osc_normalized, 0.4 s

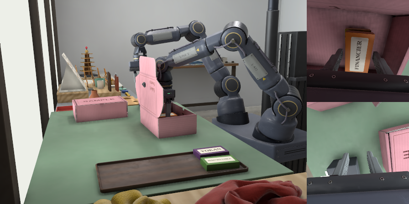R 497 -303 149, 0 9 -100, 98 -18 -2, 40. L 467 -78 46, 0 0 -100, -3 -100 0, 68. Base. Camera 952 1089 377, -34 -92 -21, -94 35 -2

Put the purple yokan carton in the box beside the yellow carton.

[0.000, 0.000, 0.000, 0.000, 0.000, 0.000, 0.27, -0.001, 0.000, 0.138, 0.000, 0.000, 0.000, -0.24, 0.000, 0.000, 0.000]
